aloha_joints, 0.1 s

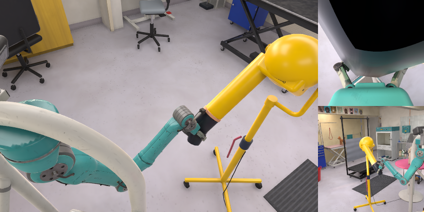R joints 44 22 111 -3 -104 -12, 746 -450 891, 30 -37 -88, -58 -80 14, 90. Camera 62 -362 1819, 66 12 -74, 21 -98 3
[0.770, 0.379, 1.934, -0.060, -1.817, -0.208, 0.93]

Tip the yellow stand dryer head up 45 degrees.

[0.762, 0.406, 1.983, -0.056, -1.919, -0.191, 0.84]
